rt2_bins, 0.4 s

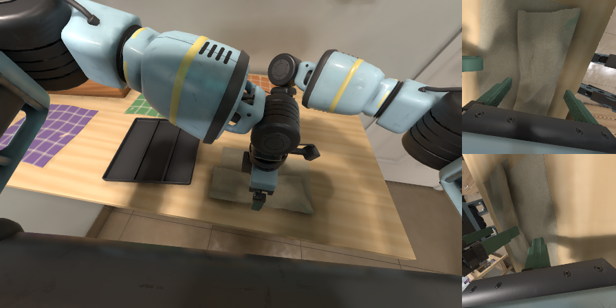R 501 -84 41, -53 5 -85, 84 -7 -53, 0. L 389 -47 42, -1 -1 -100, -100 10 1, 105. Base. Head 5 55. Camera 208 6 429, 57 5 -82, 9 -100 0

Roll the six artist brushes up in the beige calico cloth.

0 125 133 115 128 128 128 245 126 125 112 128 128 128 12 128 128 128 128 128
